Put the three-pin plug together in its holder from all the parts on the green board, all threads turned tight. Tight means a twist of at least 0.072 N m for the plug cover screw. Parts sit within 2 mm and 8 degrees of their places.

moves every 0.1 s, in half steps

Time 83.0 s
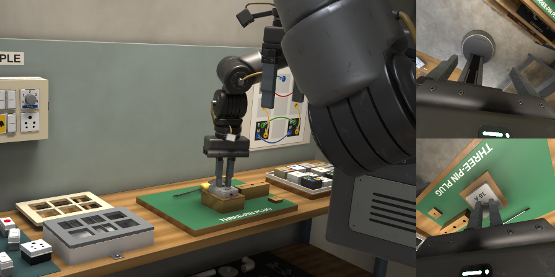C513 R518603569500600500407500463015e573505565 L535532472500600500557500582110e506441416

R498500501500374500500e500498500
R499500498500376500500
R500500500500376500500e504502502
R500498500501374502500e504502502
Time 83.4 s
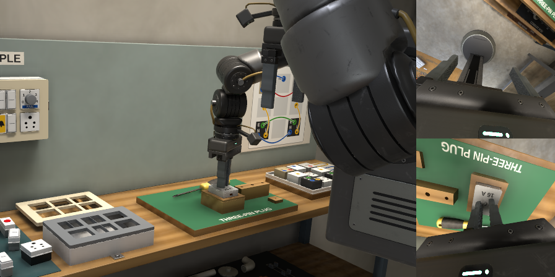C513 R518603569500600500468500405015e572505564 L535532472500600500557500582110e506441416

R503500500501376502500e505506504
R500498500500376500500e500500500
R500500500500374500500e500500500
R499500498500376500500e496500498
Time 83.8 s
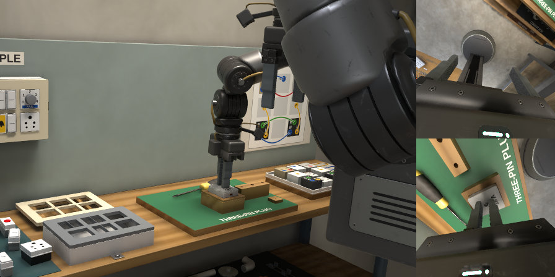C513 R518603569500600500551500414015e573505565 L535532472500600500557500582110e506441416

R499498498500376500500e500500500
R499498498500374500500
R500500500500392500485
R502500499500472500500
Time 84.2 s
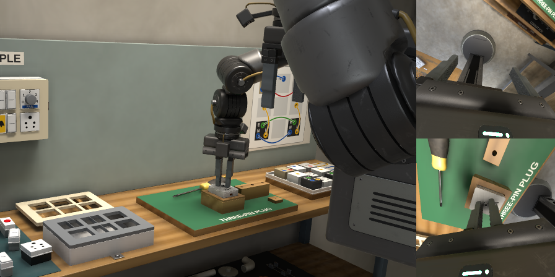C513 R518603569500600500597500474015e572504564 L535532472500600500557500582110e506441416

R500500500500560500500
R500500500500614500500
R500500500500624500500
R500500500500624500500
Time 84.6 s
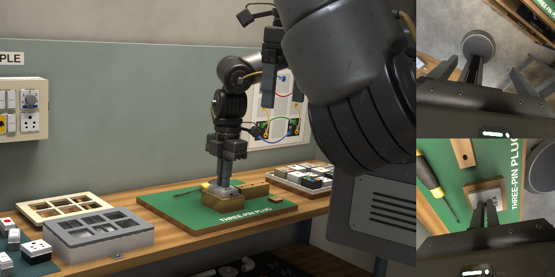C513 R518603569500600500554500416007e573507565 L535532472500600500557500582110e506441416

R500500500500626500500
R500500500500624500500e506520505
R500500500500624500500e505512504
R500500500500626500500e500502500
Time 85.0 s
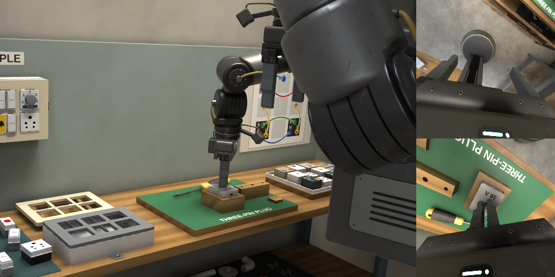C513 R518603569500600500471500404007e575511566 L535532472500600500557500582110e506440416

R500500500500626500500e500500500
R500500500500624500500e500498500
R500500500500624500500e500502500
R500500500500624500500e500500500
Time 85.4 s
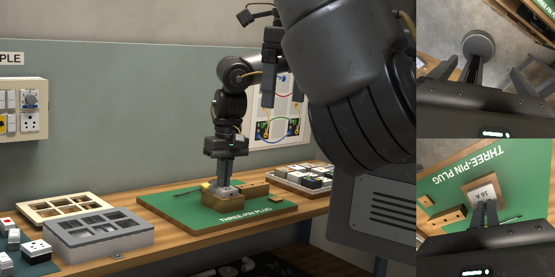C513 R518603569500600500408500460007e575511566 L535532472500600500557500582110e506441416

R499500498500624500500e500498500
R499500498500624500500e500496500
R499500498500626500500
R500500500498624501500e500500500
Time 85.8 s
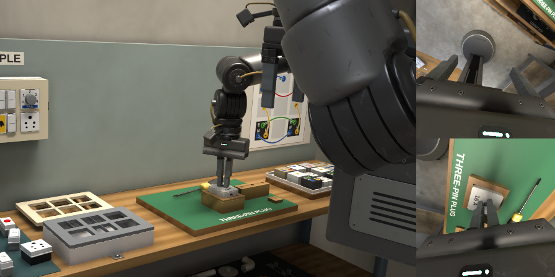C513 R518603569500600501410500544007e574512566 L535532472500600500557500582110e506441416

R500500500498626501500
R500500500498624501500e499496498
R500500500500626500500e500500500
R500500500500624500500e499494498
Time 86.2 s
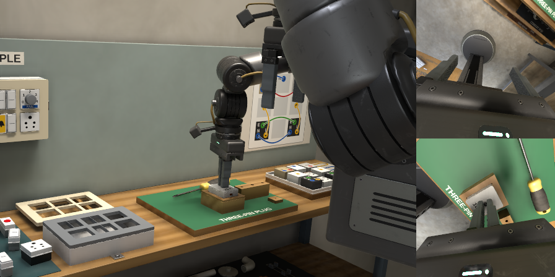C513 R518603569500600500474500597007e575511566 L535532472500600500557500582110e506441416

R500500500500626500500e500500500
R500500500500626500500e500500500
R500500500500624500500
R500500500500624500500e501510502
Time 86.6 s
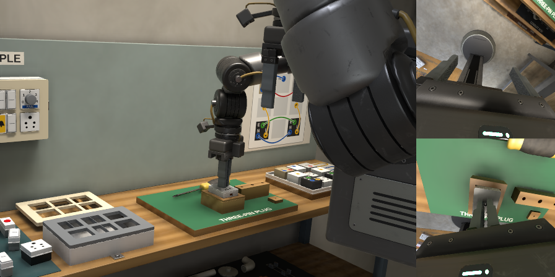C513 R518603569500600500557500582007e575512566 L535532472500600500557500582110e506441416

R500500500498616501500e504502502
R500500500498578501500
R500500500500532500500
hold
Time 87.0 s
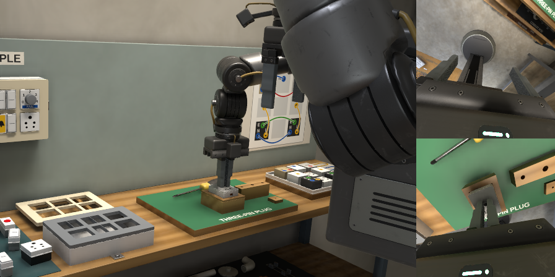C513 R518603569500600500587500549007e575513567 L535532472500600500557500582110e506441416

hold
R497500500500454500510
R497500500500410500508e495480496
R500500500500384500500
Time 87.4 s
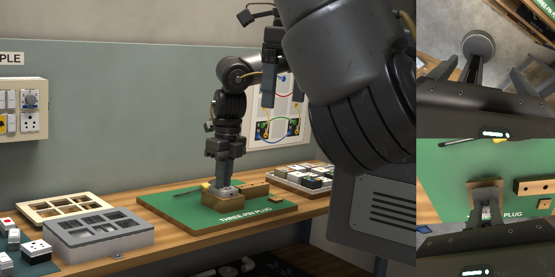C513 R518603569500600500562500578017e574511566 L535532472500600500557500582110e506441416

R500500500500384500500
R502500499500384500500e497476495
R500498500501384502500
R500498500500384500500
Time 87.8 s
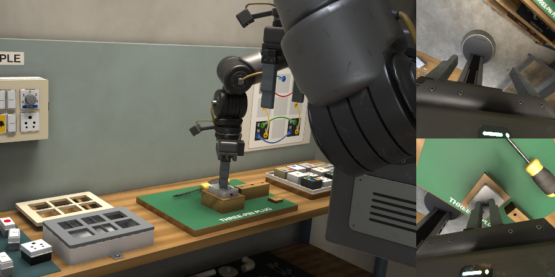C513 R518603569500600500487500599015e573506565 L535532472500600500557500582110e506441416

R499500498500384500500e495492496
R500500500500384500500e500500500
R500500500501384502500
R500500500500384500500e500500500
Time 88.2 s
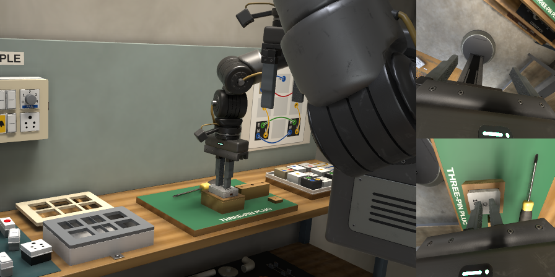C513 R518603569499600500419500559015e573505565 L535532472500600500557500582110e506441416

R500498500500382500500
R502500499502384499500e501506502
R500498500501384502500
R502500499500386500500e501506502
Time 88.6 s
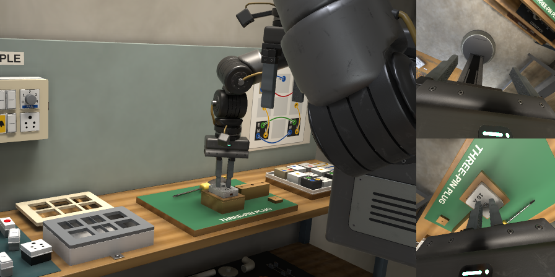C513 R518603569500600500402500483015e573505565 L535532472500600500557500582110e506441416

R500498500500382500500
R500500500500384500500e500500500
R500500500501384502500
R500500500500384500500e501506502
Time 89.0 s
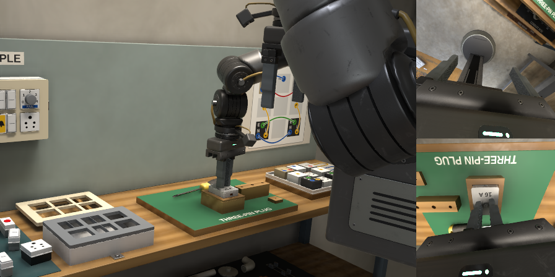C513 R518603569500600500444500417015e573505565 L535532472500600500557500582110e506441416

R500498500500384500500
R500500500500384500500e501506502
R500500500501384502500
R502500499500384500500e500500500
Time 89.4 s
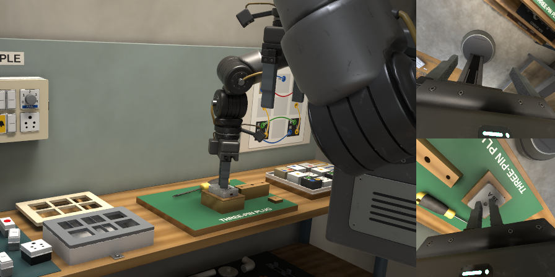C513 R518603569500600500522500402015e573505565 L535532472500600500557500582110e506441416

R500498500500384500500
R499500498500384500500e500502500
R500500500501400502485
R500500500500478500500
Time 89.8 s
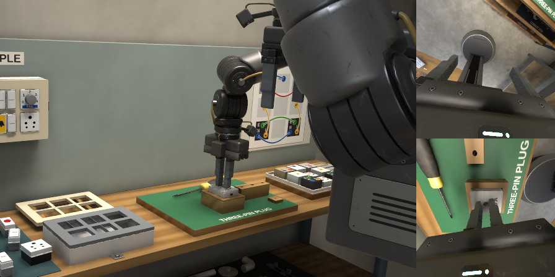C513 R518603569499600500580500441015e573505565 L535532472500600500557500582110e506441416

R500498500500564500500
R500500500500614500500
R500500500500624500500
R500500500500626500500
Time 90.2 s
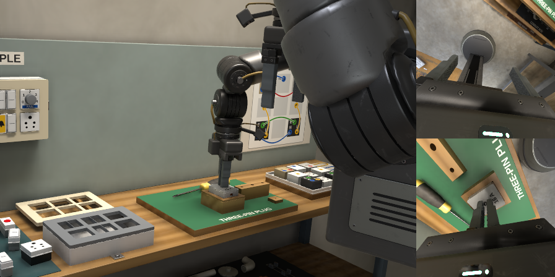C513 R518603569500600500519500402007e574508566 L535532472500600500557500582110e506441416

R500500500500626500500
R500500500500628500500e501510502
R500500500500626500500
R500500500500626500500e500498500
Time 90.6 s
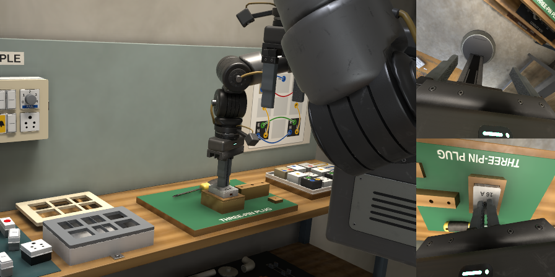C513 R518603569500600500437500422007e575511566 L535532472500600500557500582110e506440416

R500500500500626500500
R499500498500626500500e500496500
R500500500500626500500e500498500
R499500498498626501500e499492498
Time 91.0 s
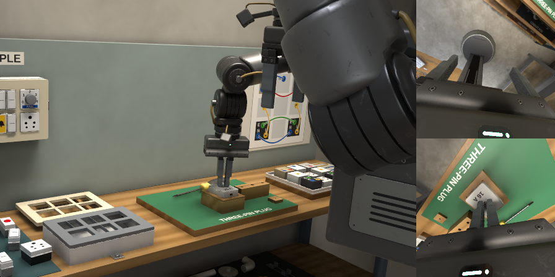C513 R518603569500600500400500499007e574511566 L535532472500600500557500582110e506441416

R500500497498626501500
R499500498500626500500e501502502
R500500500500626500500e496500498
R500500500500626500500e496496498
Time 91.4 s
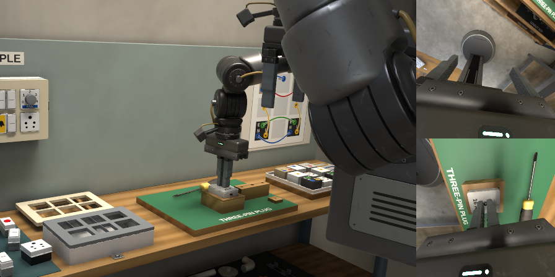C513 R518603569500600500435500576007e574511566 L535532472500600500557500582110e506441416

R499500498498624501500e504502502
R499500498498626501500e500500500
R500502500498628501500e500502500
R500500500500626500500e500498500
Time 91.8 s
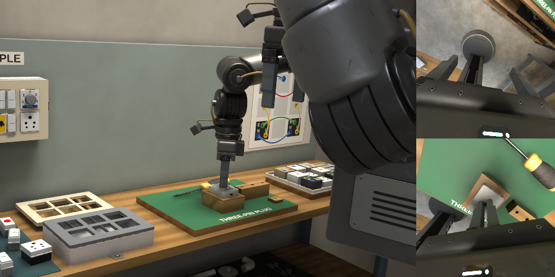C513 R518603569500600500516500599008e575511566 L535532472500600500557500582110e506440416

R500500500500626500500
R500500500500626500500e500510500
R500500500498620501500
R500500500500578500500
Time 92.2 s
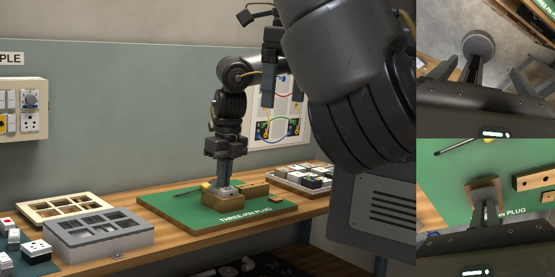C513 R518603569500600500584500555007e575513567 L535532472500600500557500582110e506440416

hold
R499500498500506500500
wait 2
R499500498500500500510
R499500498500500500509
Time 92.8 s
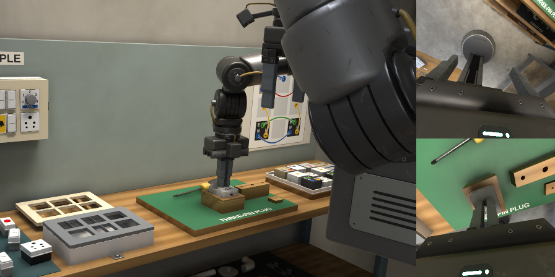C513 R518603569500600500587500549007e575514567 L535532472500600500557500582110e506440416

hold
R500500500
hold
hold
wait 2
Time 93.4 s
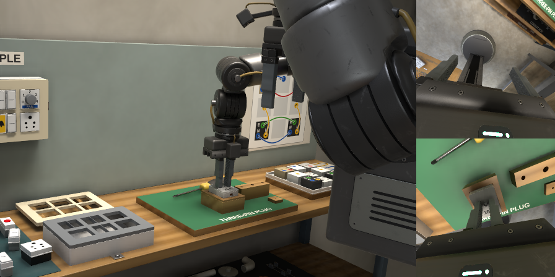C513 R518603569500600500587500549016e575514567 L535532472500600500557500582110e506440416

R500490500498498501500
R499480506497490502538e506480501
R499482523494466509500e520480508
R497492541491440519500e535490515
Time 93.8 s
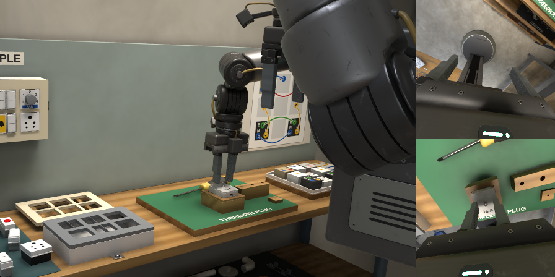C513 R517600572496600497578505562039e576511567 L535532472500600500557500582110e506441416

R496498557488420528500e540500516
R495500565489408533500e534502513
R494502568493402539500e530506511
R491500567498402543500e517508510
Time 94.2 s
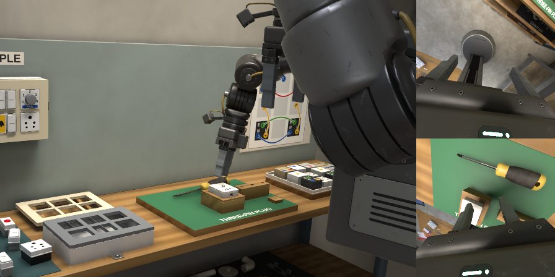C513 R516600585479596482524523594054e583512570 L535532472500600500557500582110e506441416

R493500566504406547500e506516505
R491498567509408550500e493522497
R495504565511412554500e487534495
R492506562513418552500e473546490
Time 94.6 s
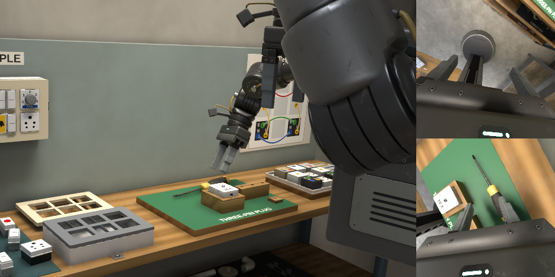C513 R515600598462587468456514589054e582516570 L535532472500600500557500582110e506441416

R496518547512438541500e475556488
R497526527510462527500e480558489
R500522510505484514500
R500510503
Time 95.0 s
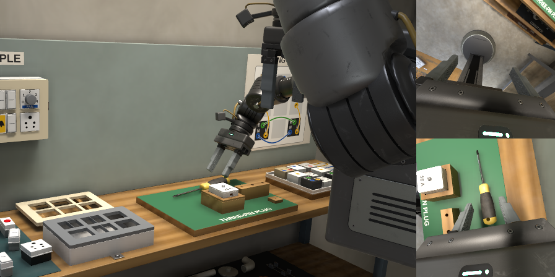C513 R515604604457582462435500576054e578526568 L535532472500600500557500582110e506441416

R498500501501500502500
hold
hold
R500508500
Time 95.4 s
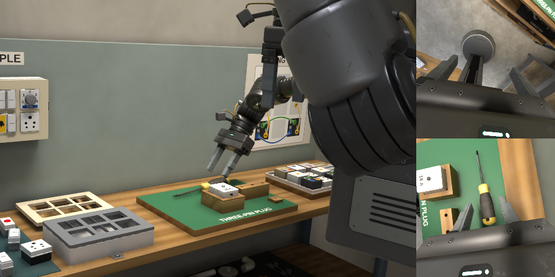C513 R514605604456582463435500576054e578527568 L535532472500600500557500582110e506441416

R502516499
R502536499
R500546500
R500546500
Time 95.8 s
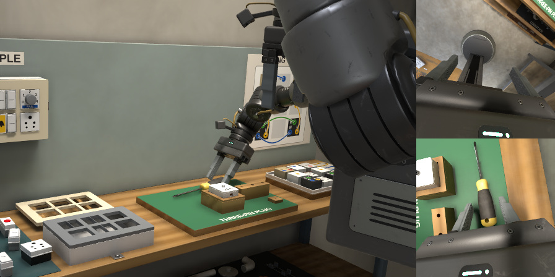C513 R515612603456582463435500576054e576533566 L535532472500600500557500582110e506441416

R500528500
R500514500
hold
hold
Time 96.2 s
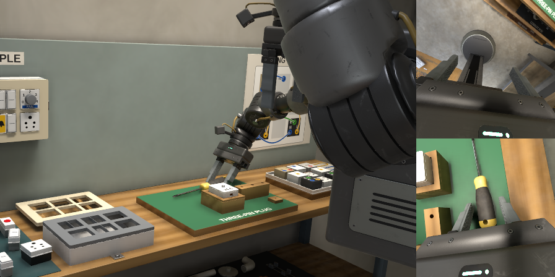C513 R515615604456582463435500576054e574537565 L535532472500600500557500582110e506441416

R502498499500500500460
R500500500500500500460
R500500500500500500460
hold
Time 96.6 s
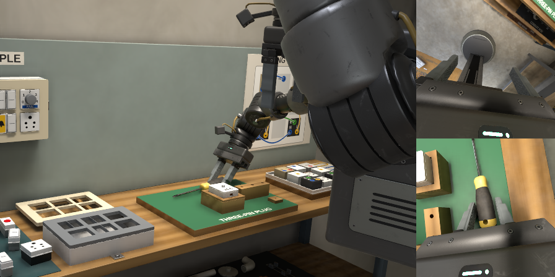C513 R515615604456582463435500576034e574537565 L535532472500600500557500582110e506441416

R500498500500500500460
R500498500
hold
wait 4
R500486500
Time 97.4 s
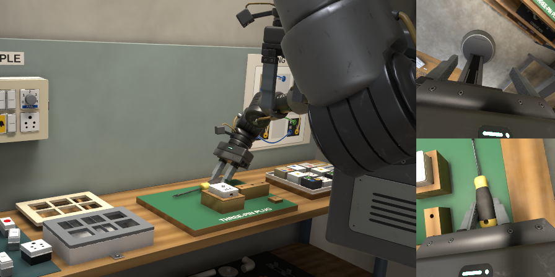C513 R515615604456582463435500576032e574537565 L535532472500600500557500582110e506441416

R500466500
R500430497502492503500
R500406490507480510500
R502410479517456520500
